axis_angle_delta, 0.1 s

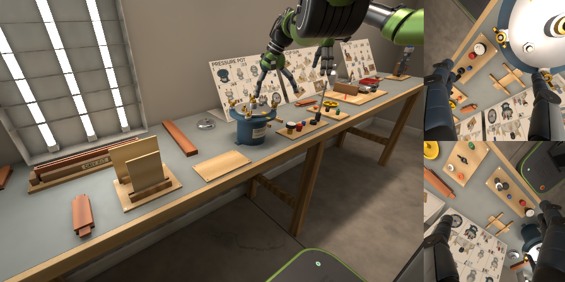R 462 -336 242, 0 0 -100, -74 67 0, 126, tips 0 -80 142, 12 79 144, -12 79 144. L 490 -108 182, -16 -14 -98, 75 62 -21, 126, tips 0 74 146, 12 -74 147, -12 -74 146. Base. Camera -44 535 428, 73 -46 -50, -55 -83 -4

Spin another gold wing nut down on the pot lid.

right position: 0.0 0.0 0.0; rotation: -0.99 -0.14 0.05 0.1; thumb: 0.0 -0.1 0.0; index: 0.0 0.0 0.0; middle: 0.0 0.0 0.0
left position: 0.2 2.4 -0.1; rotation: 0.22 0.58 0.78 0.5; thumb: 0.0 -0.1 0.0; index: 0.0 0.0 -0.1; middle: 0.0 0.1 0.1
base: 0.0 0.0 0.0
